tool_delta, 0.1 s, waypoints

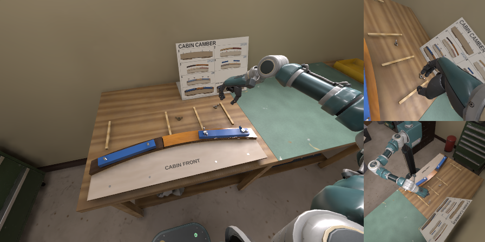R 212 434 497, -1 100 -1, -72 0 69, 35, tips 16 22 124, 24 72 125, 7 72 125, -10 40 66, -21 39 59. Base. Head -13 50. Camera 560, 0 76 64, 100 0 0

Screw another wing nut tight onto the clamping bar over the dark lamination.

R464567541500499521499t500500500i500500500m500499500r500500499l500500499 B500500500 E499500
